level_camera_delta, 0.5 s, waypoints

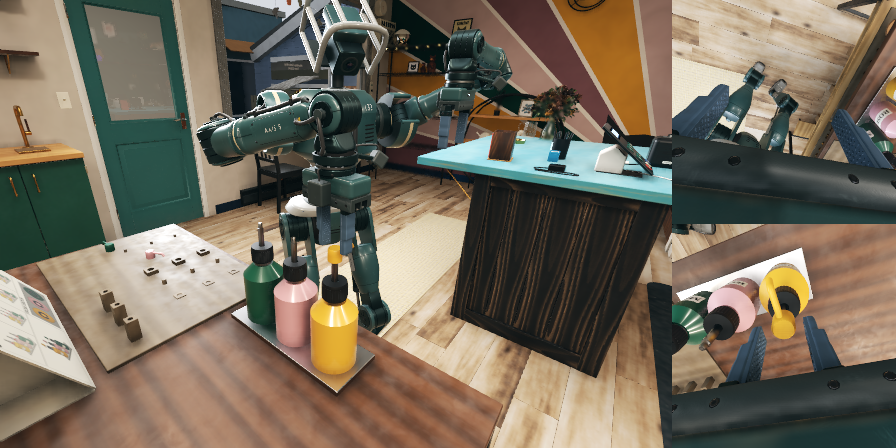R 2 240 501, 1 100 1, 70 0 -71, 41. L 289 113 827, 0 100 0, -61 0 -80, 110. Base. Camera 1307, 1 38 92, 100 -2 0

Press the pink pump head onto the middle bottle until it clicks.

R408479519500466500500 L500500500 B500500500
